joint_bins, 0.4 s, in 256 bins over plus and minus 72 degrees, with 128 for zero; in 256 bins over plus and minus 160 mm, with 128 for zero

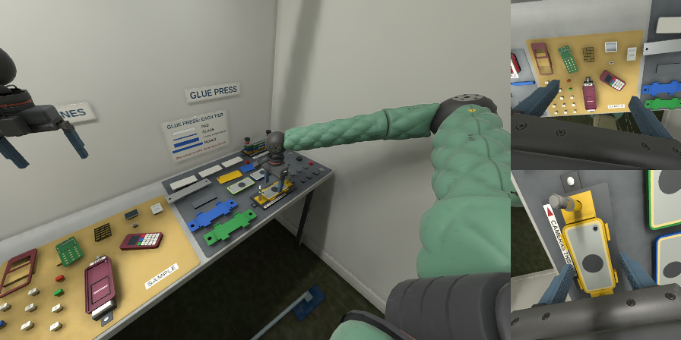R joints 110 62 -121 121 91 -73 -51, 649 -331 49, 0 0 -100, 96 29 0, 74. L joints 109 59 -89 113 106 -101 56, 676 298 323, 0 0 -100, 0 -100 0, 110. Torso joints 578. Base. Camera 142 -34 551, 75 -31 -59, -38 -92 0

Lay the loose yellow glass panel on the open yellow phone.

126 113 131 115 135 130 133 161 128 128 128 128 128 128 128 255 127 128 128 128
